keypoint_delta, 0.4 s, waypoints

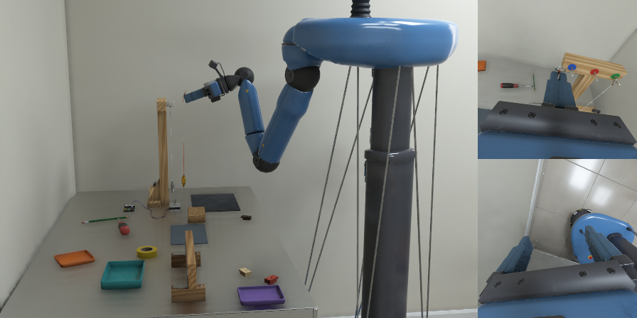R 592 592 2500, 1 100 5, 59 4 -81, 94. L -191 199 2207, -94 34 -8, -10 -5 99, 3. Base. Camera 1430, 0 19 98, 100 1 0

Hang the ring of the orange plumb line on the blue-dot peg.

R499500500 L484543542502505498503503489 B500500500
